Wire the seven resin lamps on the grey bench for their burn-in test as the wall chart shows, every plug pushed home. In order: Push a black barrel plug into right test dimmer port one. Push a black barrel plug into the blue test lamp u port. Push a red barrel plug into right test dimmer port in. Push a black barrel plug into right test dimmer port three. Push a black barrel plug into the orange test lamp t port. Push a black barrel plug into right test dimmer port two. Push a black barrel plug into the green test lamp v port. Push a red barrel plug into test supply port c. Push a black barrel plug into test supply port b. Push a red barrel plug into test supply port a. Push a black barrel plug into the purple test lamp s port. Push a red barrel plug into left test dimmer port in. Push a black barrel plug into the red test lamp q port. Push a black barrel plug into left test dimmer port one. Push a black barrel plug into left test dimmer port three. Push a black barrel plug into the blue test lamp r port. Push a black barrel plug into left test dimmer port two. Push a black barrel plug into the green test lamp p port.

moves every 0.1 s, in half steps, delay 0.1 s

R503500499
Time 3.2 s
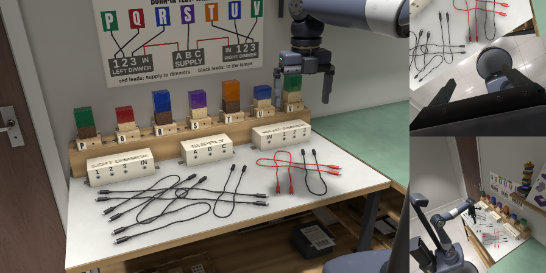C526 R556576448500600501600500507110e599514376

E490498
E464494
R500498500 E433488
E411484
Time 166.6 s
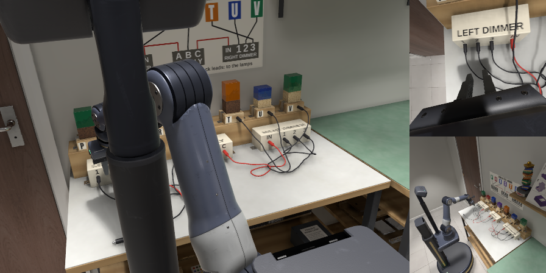C526 R424629463473590534579500561024e488543382

R533508422498426499500
R530508424498426499500
R528508423500426500500
R528508423500426500500
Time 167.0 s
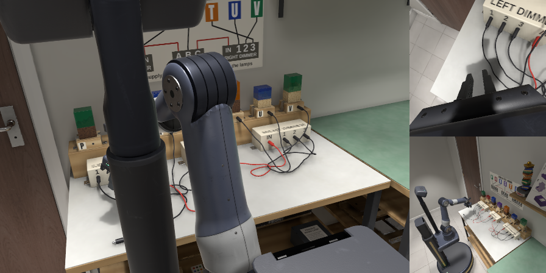C526 R431631446460590516535499594024e496539375

R528508425500428500500
R526508424500428500500
R522506429498432499500
R521506439498440499500
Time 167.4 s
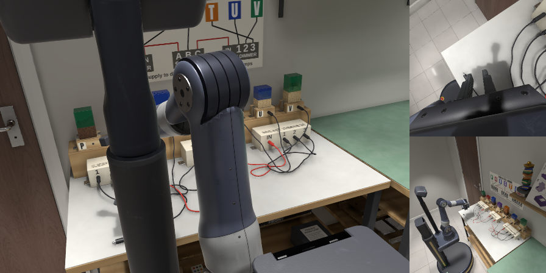C526 R436633430457590494484499599024e500538371

R517506451500450500500
R512502466500466500500
R507502479500478500500
R503500491
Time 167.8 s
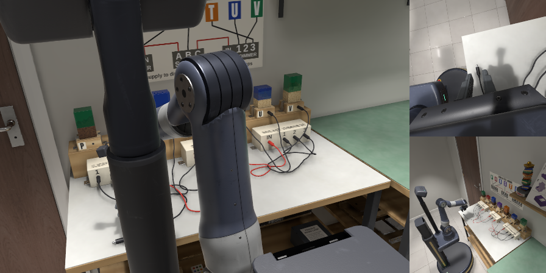C526 R438634422461590483457499590024e500538370

R501500496
hold
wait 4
R501500503
hold
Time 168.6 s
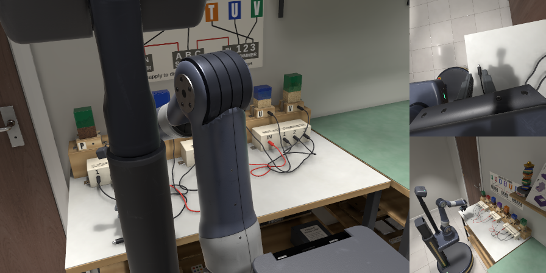C526 R438634421461590482456499590024e500538370

hold
hold
R499516497501502498500
R495534496501506498500
R492552493500510500500
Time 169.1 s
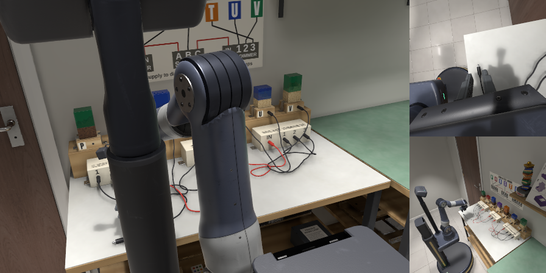C526 R438636421462591483457499590024e499539372

R492560493500514500500
R494558494500512500500
R497552497500508500500
R498540499
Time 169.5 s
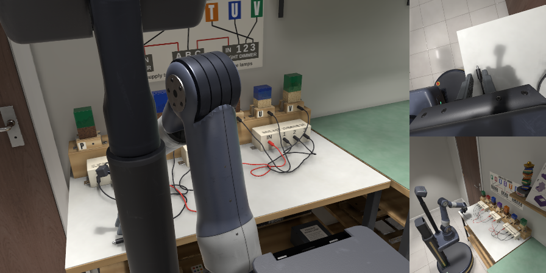C526 R436649420460591486465499594024e494540377

R500526500500502500476
R503512499
R503502499
hold
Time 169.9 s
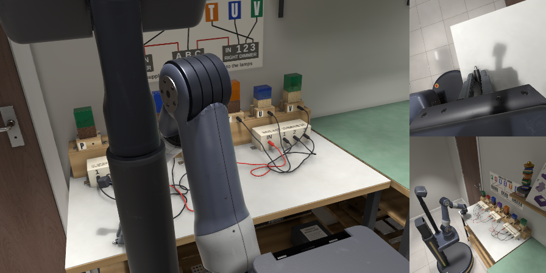C526 R436654420460591486466499594012e493541379

hold
hold
R500496500
R499476502
R498456506500504500500
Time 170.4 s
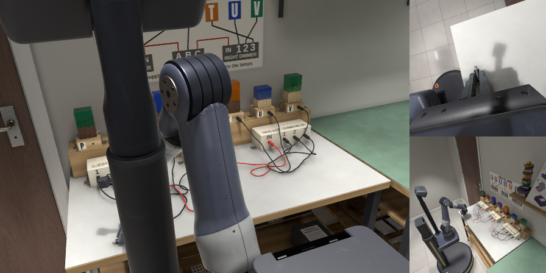C526 R436653420460591486466500594011e494540378

R490440524500516500500
R480432546500530500500
R473432567500542500500
R466434581502552501500
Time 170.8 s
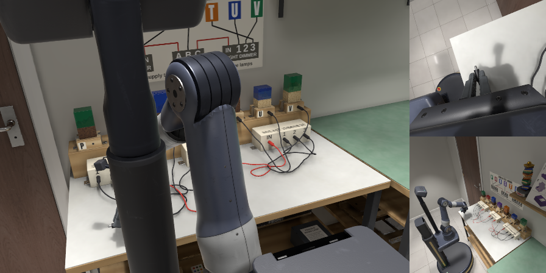C526 R433640427459591493481500598011e496539374

R460450592502558501500
R457466595500560500500
R453480600500564500500
R453490602502566501500
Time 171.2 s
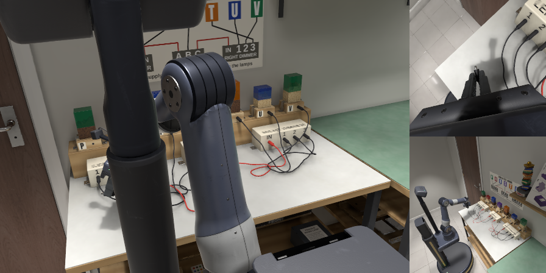C526 R424630447460591511525500597011e491542381

R453496600501566503500
R453494600501564503500
R453490600502564501500
R455486597502562501500
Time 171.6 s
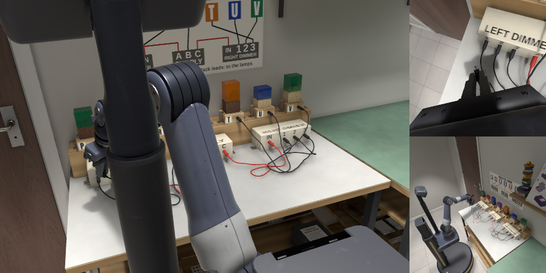C526 R413628469469591528567500574011e480549392

R453482594502560501500
R457480589502552501500
R462484582502540501500
R471492573502526501500
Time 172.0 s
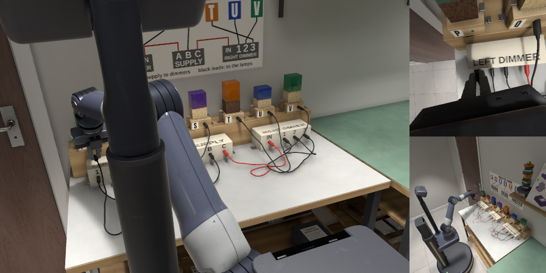C526 R403625489483591539591500541011e467562405

R481498557502514501500
R490502537
R496500518
R501498504500500500500
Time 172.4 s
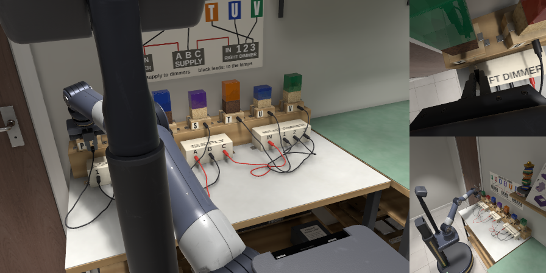C526 R399625500486590541595500533011e462572412

hold
hold
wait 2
R503498497
R503496497
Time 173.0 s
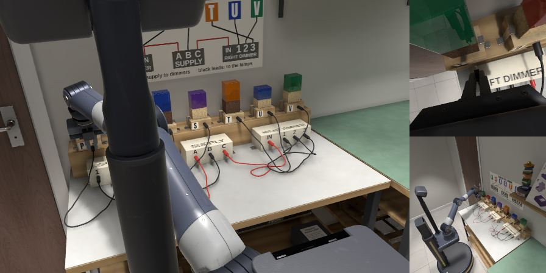C526 R399625500487590540595500532011e461572412

hold
hold
hold
R501498511
R499496521501502503500
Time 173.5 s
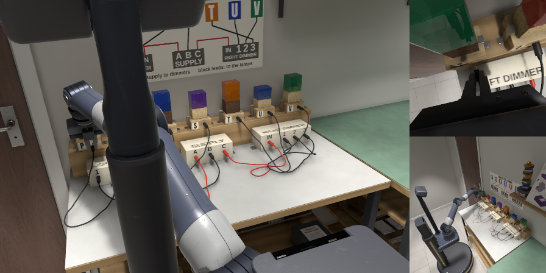C526 R399625501487590540595500532011e461573412

R498498525
R495496521
R495498521
R494498523
